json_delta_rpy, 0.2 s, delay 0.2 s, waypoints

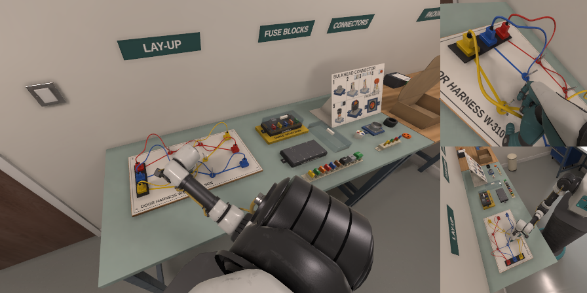R 425 -311 14, -23 9 -97, 91 -33 -24, 32, tips 16 16 107, 16 82 105, 6 44 74, -10 40 66, -22 39 59. Base. Head -52 45. Camera 40 -67 680, 43 -55 -71, -79 -62 0

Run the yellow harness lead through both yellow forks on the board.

{"arm": {"position": {"x": -1.2, "y": -1.7, "z": 43.2}, "rotation": {"roll": 0.1, "pitch": 0.9, "yaw": -0.1}, "grip": 0.32, "thumb": {"thumb_x": 0.0, "thumb_y": -0.2, "thumb_z": -0.1}, "index": {"index_x": -0.8, "index_y": -2.6, "index_z": 3.9}, "middle": {"middle_x": 0.0, "middle_y": 0.0, "middle_z": 0.1}, "ring": {"ring_x": 0.0, "ring_y": 0.0, "ring_z": 0.3}, "little": {"little_x": 0.6, "little_y": 0.1, "little_z": -0.7}}, "base": {"forward": -0.5, "left": -0.2, "turn_left": 0.0}, "head": {"pan": 0.2, "tilt": 0.0}}
